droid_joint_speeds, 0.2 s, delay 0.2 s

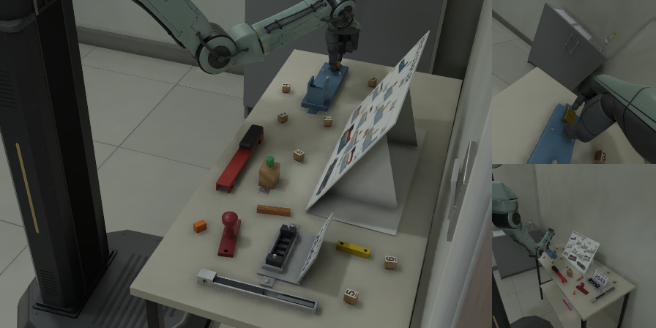R joints -40 30 78 25 -79 -43, 523 492 38, 3 1 -100, 11 99 2, 21, tips 20 28 149, 20 84 150, 8 52 89, -13 49 79. Torso joints 619. Base. Camera 702 -1189 911, -20 78 -60, 96 27 2

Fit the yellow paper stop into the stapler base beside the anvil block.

[0.22, -0.25, 0.73, 0.09, -0.40, 0.06, 0.90, 0.000, 0.029, -0.007, 0.003, -0.029, -0.007, 0.000, -0.002, -0.011, 0.000, -0.002, -0.009, 0.000, 0.000, 0.000, 0.00]
